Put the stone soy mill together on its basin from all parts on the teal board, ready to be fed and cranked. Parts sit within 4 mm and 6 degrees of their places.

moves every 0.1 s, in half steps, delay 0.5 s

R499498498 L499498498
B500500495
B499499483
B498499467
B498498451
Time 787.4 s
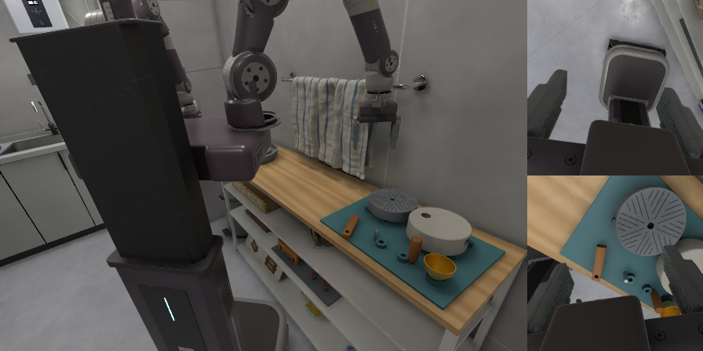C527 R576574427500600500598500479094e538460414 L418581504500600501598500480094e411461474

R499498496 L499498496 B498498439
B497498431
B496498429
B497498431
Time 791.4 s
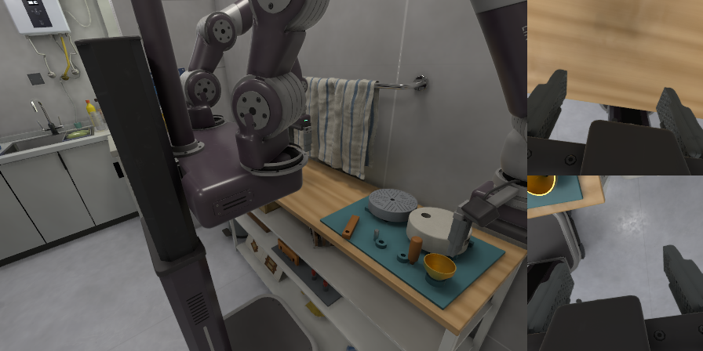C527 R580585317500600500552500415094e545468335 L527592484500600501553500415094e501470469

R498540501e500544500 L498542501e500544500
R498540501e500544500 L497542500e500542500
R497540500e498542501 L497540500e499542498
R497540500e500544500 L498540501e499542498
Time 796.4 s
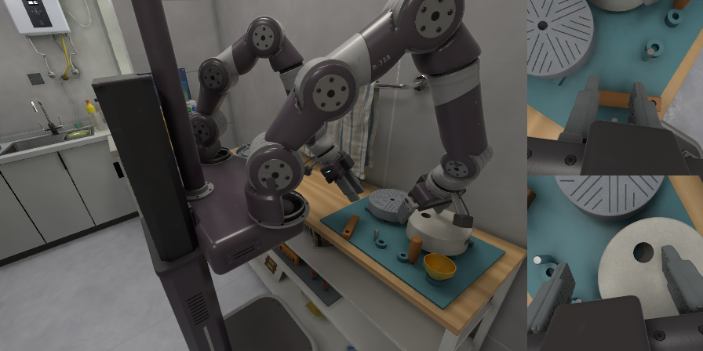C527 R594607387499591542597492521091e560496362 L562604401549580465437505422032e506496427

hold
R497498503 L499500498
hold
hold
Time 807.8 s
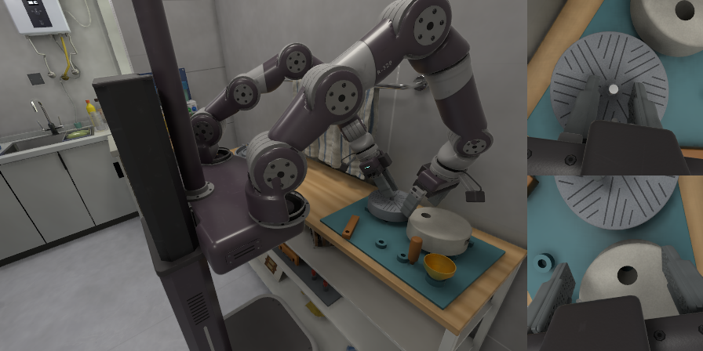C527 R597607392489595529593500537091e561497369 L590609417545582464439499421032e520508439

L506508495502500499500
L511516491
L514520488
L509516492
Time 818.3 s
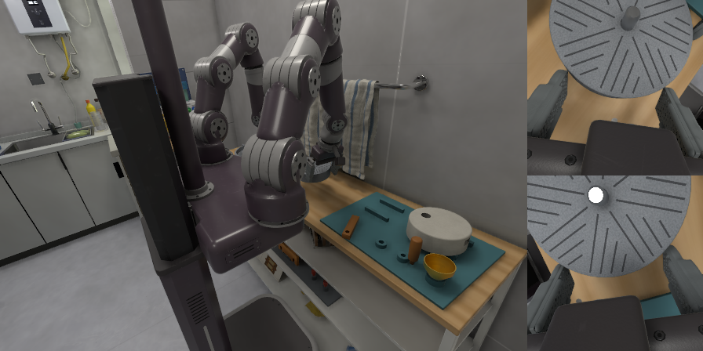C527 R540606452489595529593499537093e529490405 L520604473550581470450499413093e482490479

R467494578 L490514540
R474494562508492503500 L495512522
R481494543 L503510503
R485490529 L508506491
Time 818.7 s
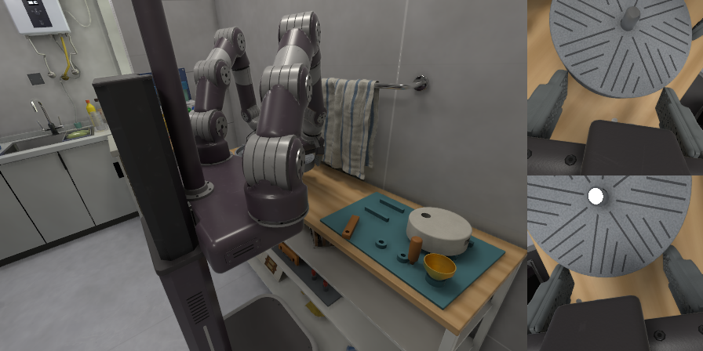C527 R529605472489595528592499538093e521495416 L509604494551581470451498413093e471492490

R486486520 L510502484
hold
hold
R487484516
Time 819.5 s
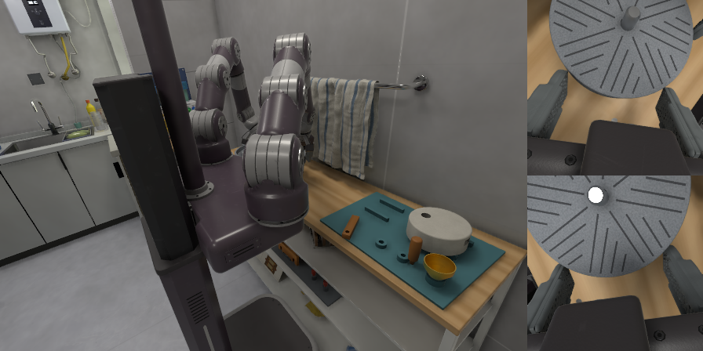C527 R524608488488595529592499539093e518504424 L504608509551581471453499412093e467498498

B499538500
B499548500
B499556500
B499561500
B499564500
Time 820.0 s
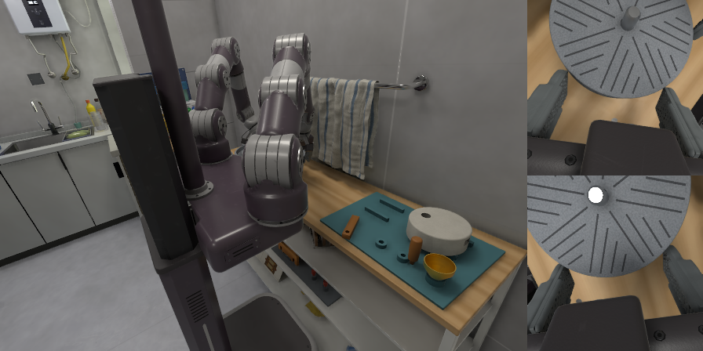C527 R523608489488595529592499539093e517504426 L503607510551581472453499412093e465498501

B499565500
B499564500
B499561500
B499555500
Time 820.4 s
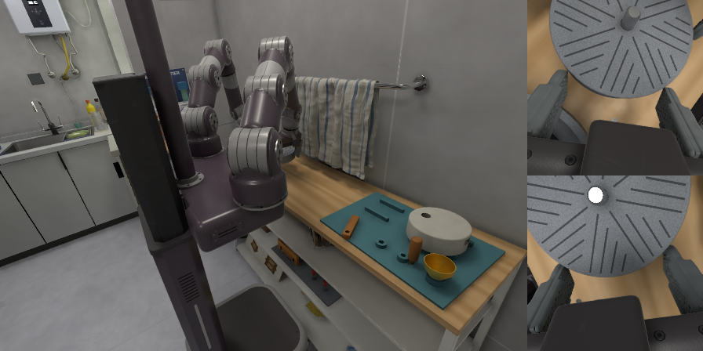C527 R513608506488595529592499539093e507504442 L492608527551581471453499412093e455498517

B499547501
B500538501
B500528500
B500516500
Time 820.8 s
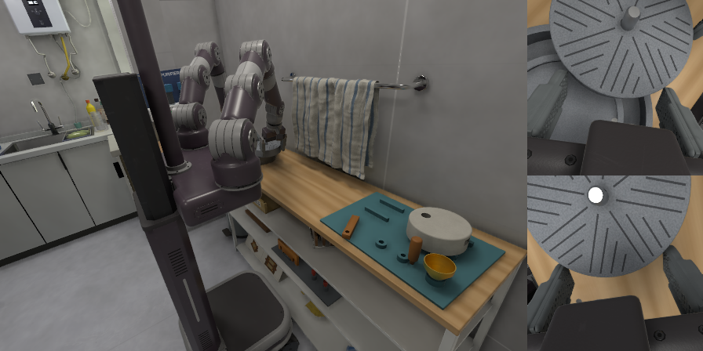C527 R498609529488595529592499539093e492504465 L478608550551581471453499412093e440498539

hold
hold
hold
hold
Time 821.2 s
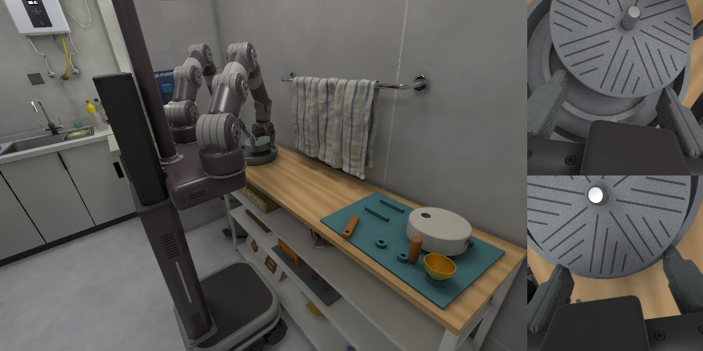C527 R487609547489595529592499540093e481504482 L466608568551581471453499412093e429498556

hold
hold
hold
hold
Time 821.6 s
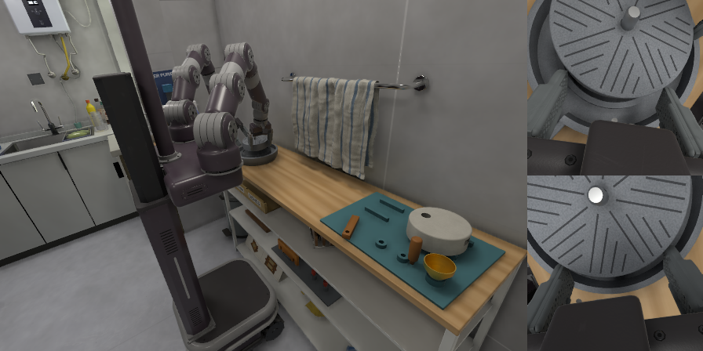C527 R485608550488595529592499540093e479504485 L465608571551581471453499412093e427498560

R487486516507492505500 L512502477496508495500
R486490517505492506500 L510508478495508497500
R483498520502492506500 L509516479490508498500
R483502520500494506500 L507522481489508496500
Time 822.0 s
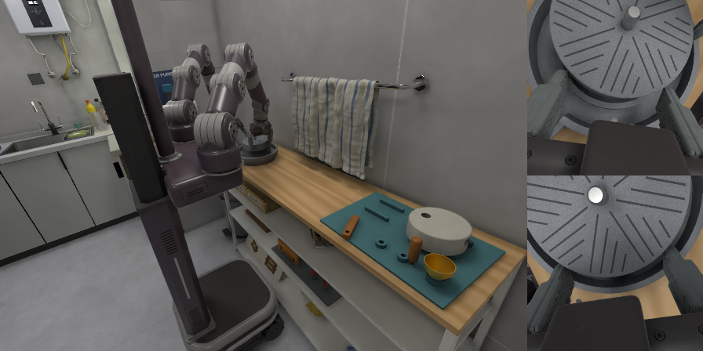C527 R485609550488595529592499540093e479504485 L464608571551581471453499412093e427498560

R484506521 L507524481489508496500
R486506520504494505500 L509524479490508495500
R487504519 L510520478
R486502517 L510518475
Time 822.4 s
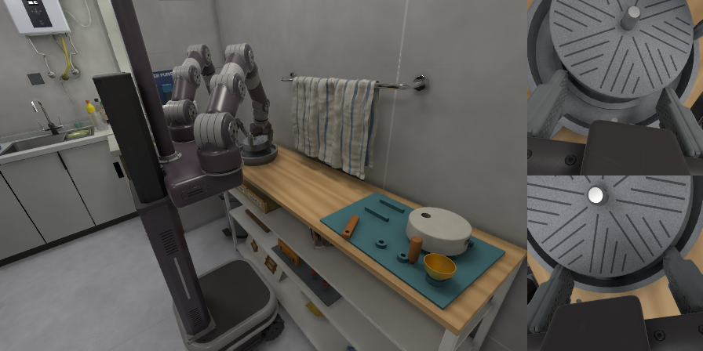C527 R485609550488595528592500540093e479505486 L464609571551581471453498412093e427499560

R486498517 L510512475
R486494517 L510508475
hold
R489490518508492503500
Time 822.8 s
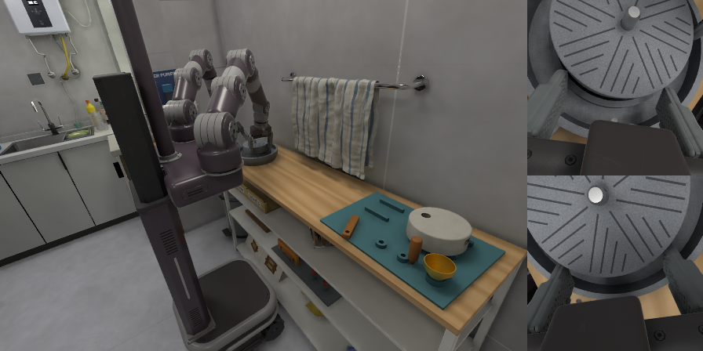C527 R484614550487597523592503540093e479510489 L464614571550580466453493412093e428505565

hold
hold
R487490516508492503510 L512502477495508497510
R489490515 L510502478
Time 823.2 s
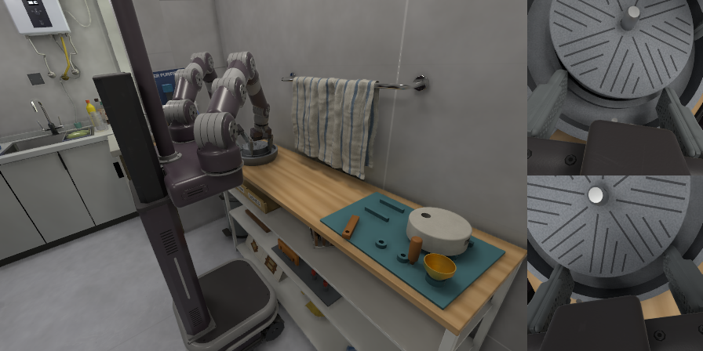C527 R484616550487596523592503539093e479511490 L464616571551579467453493412093e428506566

R489492512 L507502481
R491492508 L504500483
R494492502505492503500 L501496489496510498500
R497490497 L496490493
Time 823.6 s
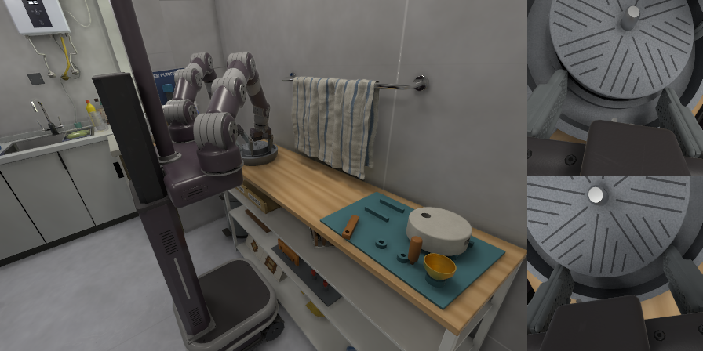C527 R484616551487596523592503540093e479511490 L464616571551579467453493412093e428507566

R499482493 L490480498
R500472484 L484470500
R492464475 L475460498
R484458472 L467456492
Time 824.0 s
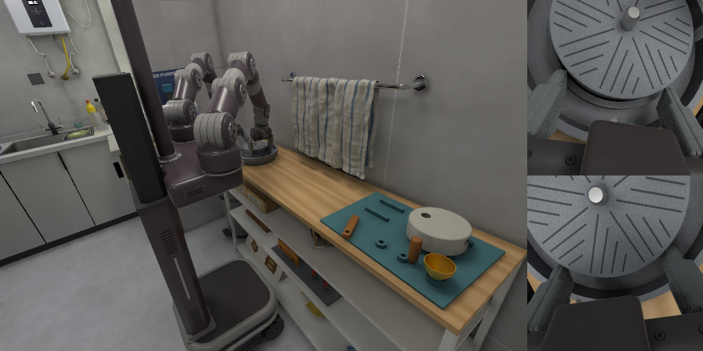C527 R484616551486596524592503539094e480511489 L464616571552579467454493412094e427507566

R475458471 L461458486
R471464472 L463464482
R475476480 L472474482
R483484486 L481484484
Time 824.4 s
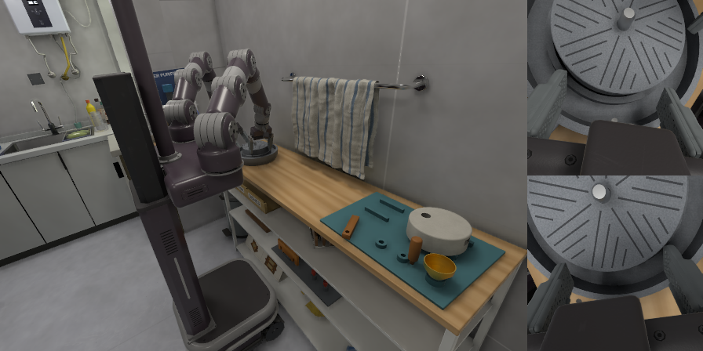C527 R484613549485596525591503542094e480508488 L462613572551578464451492413094e426505566

R491492492 L491492492
hold
hold
hold
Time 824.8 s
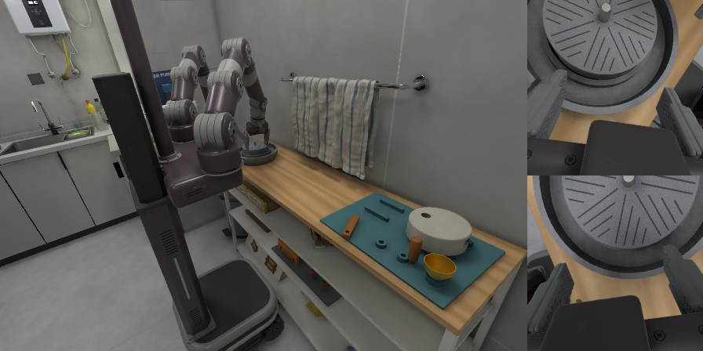C527 R479605544485595526591503542094e477499483 L455605570551578464450492414094e420498561

L499498496
hold
R500498494
hold
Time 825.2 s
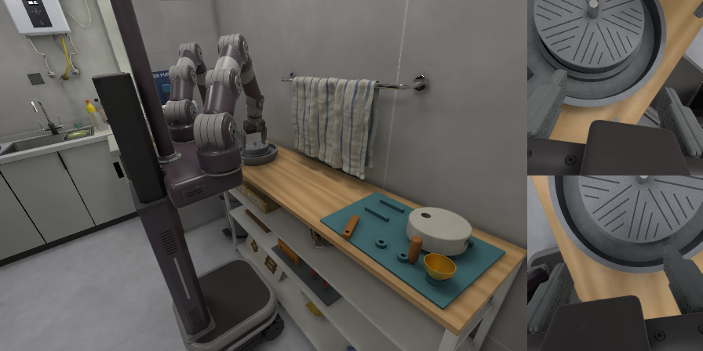C527 R477603542484595526591503542094e476497481 L452603568551578463450492414094e419496560

hold
hold
B500497500
B500489500
B500476500
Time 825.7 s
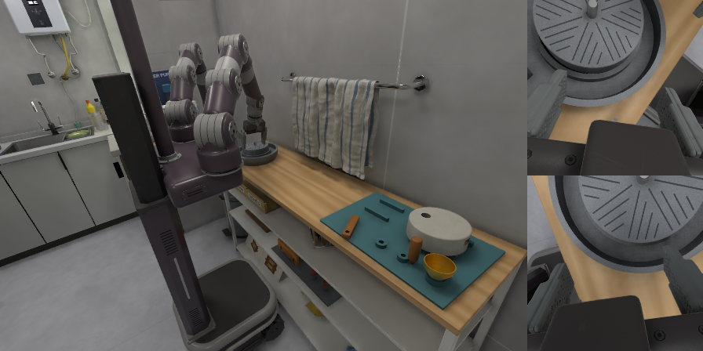C527 R477603542484595525590503543094e476497481 L452603568551578463450492414094e419496560

B500463500
B501452501
B501444501
B501438501
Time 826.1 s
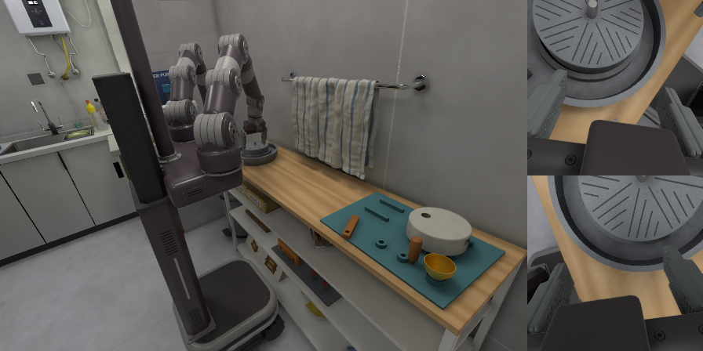C527 R477603542484595525590503542094e476497481 L452604568551578463450492414094e419496560

R499500498 B500434500
B501433500
B501435500
B501440501
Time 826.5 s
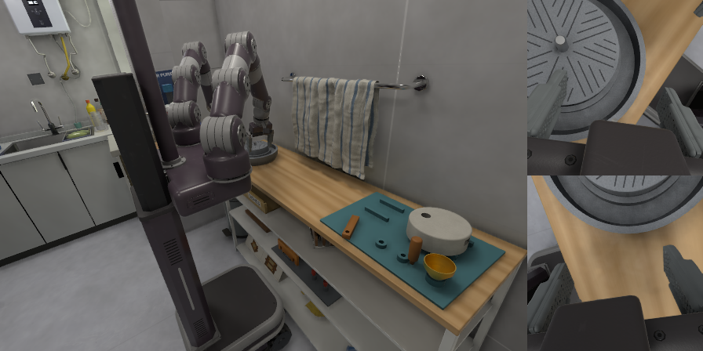C527 R486603527484595526590503543094e483497469 L461603553551578463450492414094e426496548

B500447501
B500456500
B500466500
B500479500
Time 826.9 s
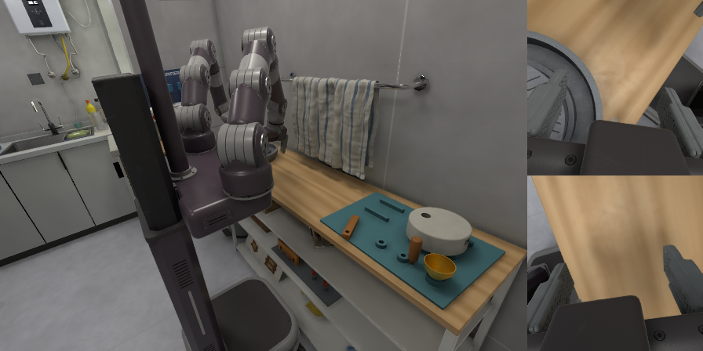C527 R501603504484595526590503543094e498497446 L476603530551578463450492414094e441496525

hold
hold
hold
hold
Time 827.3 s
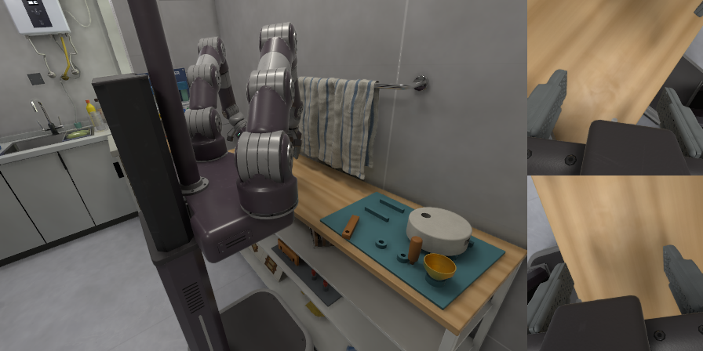C527 R513603485484595526590503543094e512497425 L488603511551578463450492414094e454496503

hold
hold
R502496490 L503498492
R506496482498500501500 L510500484497502503500
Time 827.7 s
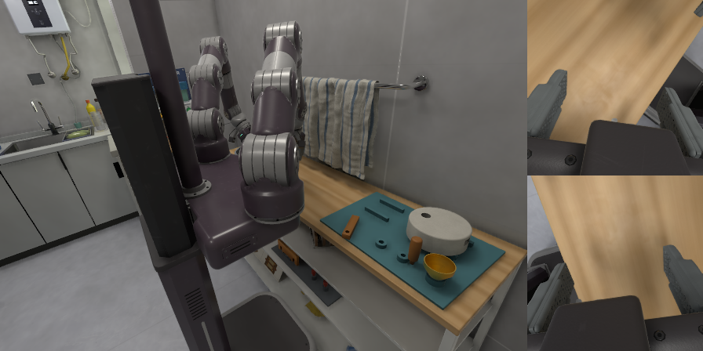C527 R514604484484595525590503543094e513497423 L489603510551578463450492414094e455496502

R516492463497500503500 L522500468497506505500
R526486444497498503500 L536498450494510508500
R536482422495500504500 L551498433493514511500
R541482407494500505500 L559500421492516512500
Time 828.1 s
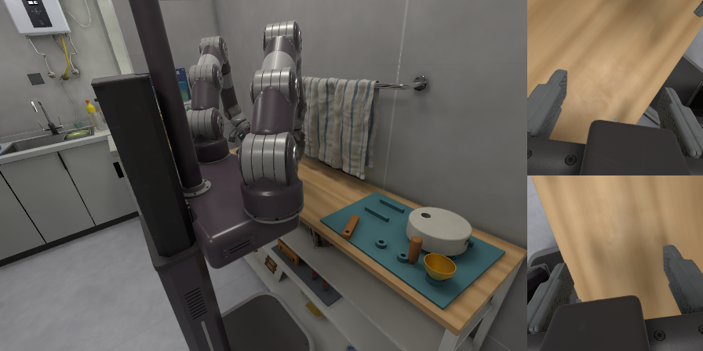C527 R514603483484595526590503543094e513497423 L489603509551578463450492414094e455496502

R545482398492502507500 L563500414495518512500
R546482397492504507500 L566500414495520512500
R545486396494508508500 L566500411498522510500
R545488396495510507486 L568502413501522510500
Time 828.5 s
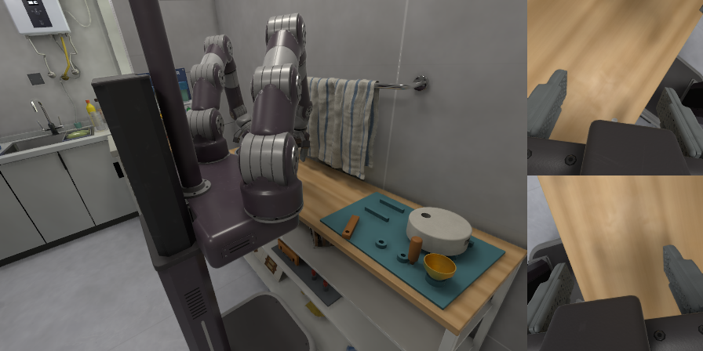C527 R518602475483596524590506543094e515494419 L495604502545579458446486417094e460495500

R548488396497512508500 L568502413504522507500
R548488396498514507500 L569500414505522506497
R548492396501518507500 L569500414507522505500
R547494399501522507500 L570500416507520502500
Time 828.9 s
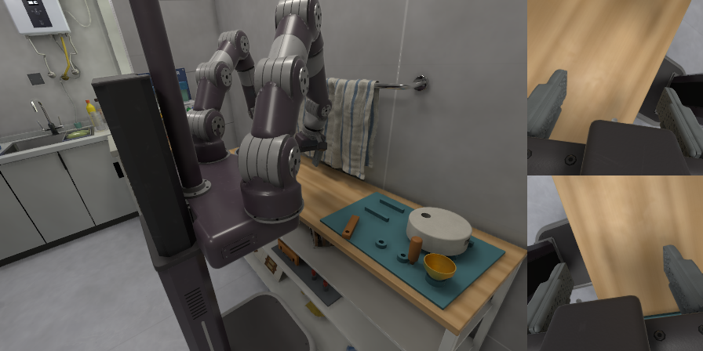C527 R528598454479596520591512541094e521487409 L508604485531581450437478425094e475494493

R549494400502524506500 L570500416507516499500
R549494400504526505500 L572502418506514498500
R549496400507528502500 L572502418507512496500
R550498402507530502500 L573500416508512493500
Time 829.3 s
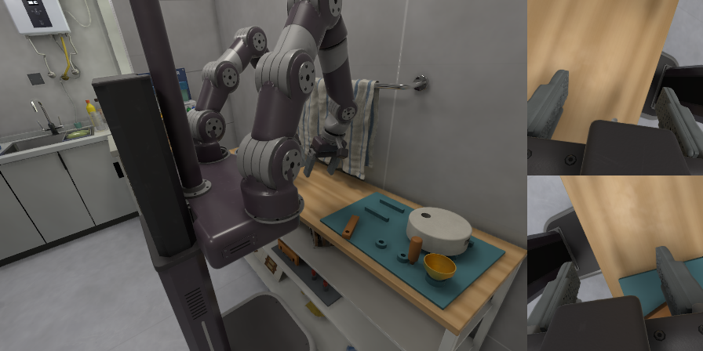C527 R539596431475594523594518530080e529481393 L524605465516584449426476437091e493493478

R552500400508530501500 L573500416506508492500
R553502402509530498500 L574500418505506490500
R553504402508530493500 L576500419502504490500
R554508403508528491500 L576500419502502490500
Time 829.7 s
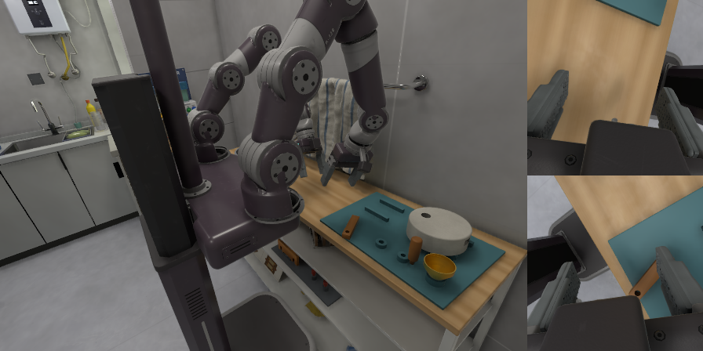C527 R549595412475592530597521515080e534480382 L537606450510587451420478444091e501494467

R556510402507526489500 L574500418501500489500
R554514401508524488500 L576500416500498487500
R554518401507522486500 L577500418498496486500
R553524402505518485500 L577498418497494484500
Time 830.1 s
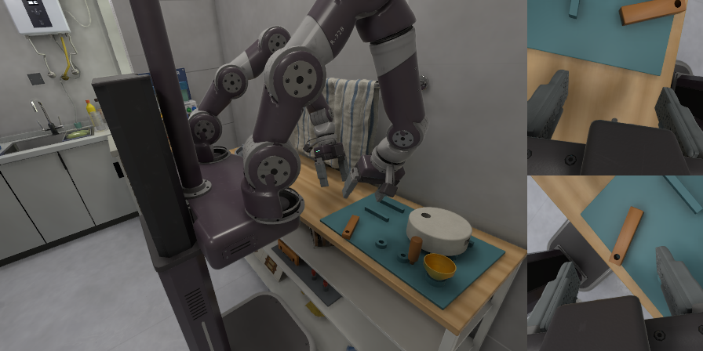C527 R560595392483589541598520496080e539481367 L553606432512589455416485448091e508497454

R551530406504514483500 L576498419495492485500
R548534411503510485500 L571498423494492487500
R540532426501508486500 L565496434494492487500
R531528441501506489500 L552496447494494487500
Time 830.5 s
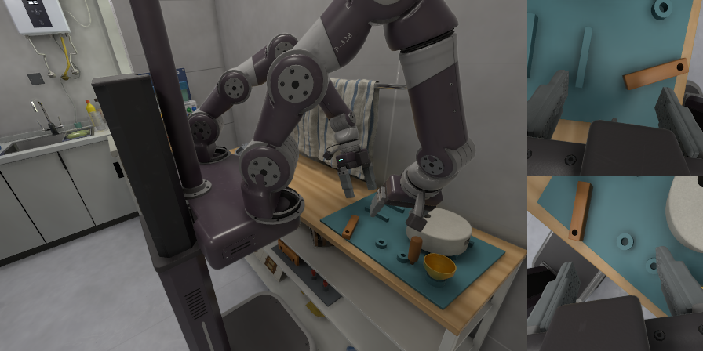C527 R571598371498587549597514479080e543484352 L569607415517588456415491448091e514502443

R520520462501504492500 L534496466
R512512477 L518496482498498494500
R504504489 L508496493
R500500497499500498500
